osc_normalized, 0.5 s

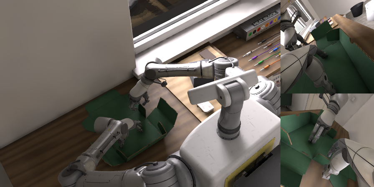R 676 -105 828, 1 0 -100, 9 100 0, 17, tips 16 28 122, 17 74 123, 7 47 80, -11 43 72. L 579 29 796, -1 -4 -100, -14 99 -4, 104, tips 8 13 132, 25 -111 135, 7 -113 135, -11 -44 71. Base. Camera -392 584 2383, 55 -36 -75, -62 -78 -8

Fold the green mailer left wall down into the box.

[0.000, 0.000, 0.000, 0.000, 0.000, 0.000, 0.88, 0.011, 0.048, 0.000, 0.003, -0.040, 0.000, 0.000, 0.000, 0.000, 0.000, 0.000, 0.000, 0.000, 0.000, 0.000, 0.000, 0.000, 0.000, -0.81, 0.000, 0.000, 0.000, 0.000, 0.000, 0.000, 0.000, 0.000, 0.000, 0.000, 0.000, 0.000, 0.000, 0.000, 0.000]
